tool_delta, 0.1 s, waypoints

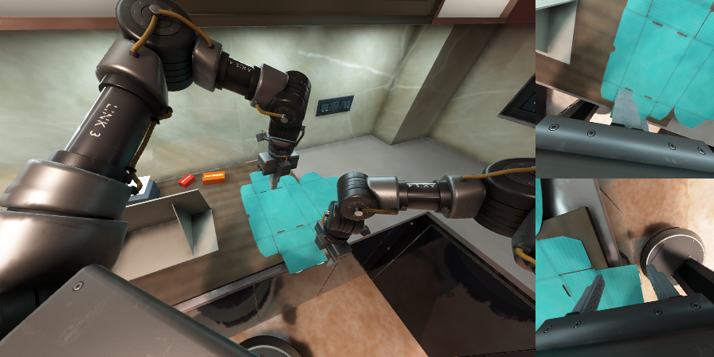R 186 575 277, -2 100 6, 32 6 -95, 70. L 17 399 413, -13 99 0, 89 12 45, 0. Base. Head 22 42. Camera 615, 0 67 74, 100 0 0

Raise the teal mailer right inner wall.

R500501500500500500500 L490538554494494468501 E496500
